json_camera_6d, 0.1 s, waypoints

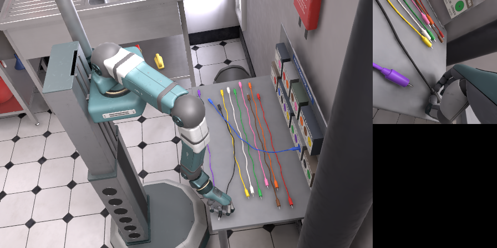R 134 353 1468, 3 86 51, 95 14 -28, 2, tips 17 34 106, 18 59 107, 6 43 74. Camera 1359, -13 -63 -76
{"arm": {"position": [0.134, 0.353, 1.468], "rotation": [0.312, -0.492, 0.813, 0.950, 0.136, -0.282], "gripper": 0.002, "thumb": [0.017, 0.034, 0.106], "index": [0.018, 0.059, 0.107], "middle": [0.006, 0.043, 0.074]}}

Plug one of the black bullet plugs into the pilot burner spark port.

{"arm": {"position": [0.132, 0.353, 1.469], "rotation": [0.311, -0.491, 0.814, 0.950, 0.140, -0.279], "gripper": 0.000, "thumb": [0.018, 0.041, 0.103], "index": [0.020, 0.052, 0.105], "middle": [0.006, 0.043, 0.069]}}
